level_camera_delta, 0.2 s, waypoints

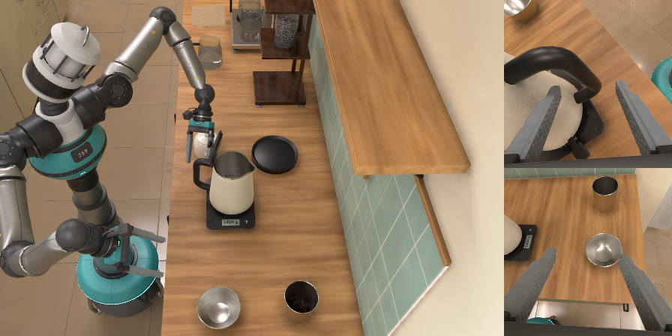R -184 1043 530, 71 69 15, 5 16 -99, 77. L -130 1235 990, -8 69 -72, -89 28 37, 67. Camera 1386, 4 79 62, 100 -4 0

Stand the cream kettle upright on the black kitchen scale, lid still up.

R500500500 L499479539500500500504
